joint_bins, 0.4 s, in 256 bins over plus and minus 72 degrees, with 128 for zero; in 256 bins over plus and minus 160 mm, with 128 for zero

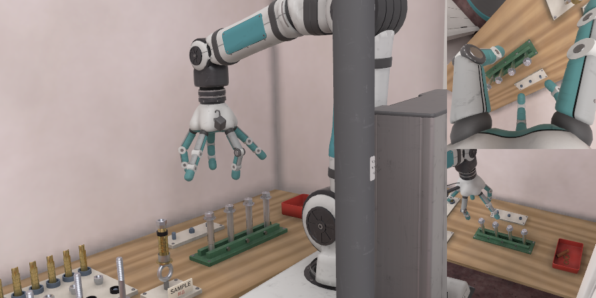R joints 10 -14 119 0 75 -6, 409 -57 1035, 0 0 -100, 100 -7 0, 99, tips 0 -58 147, 113 -36 129, 34 46 147, -34 46 147, -113 -37 129. Torso joints 538. Camera -417 850 1337, 65 -73 -20, -76 -65 -5

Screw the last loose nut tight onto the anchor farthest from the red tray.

done
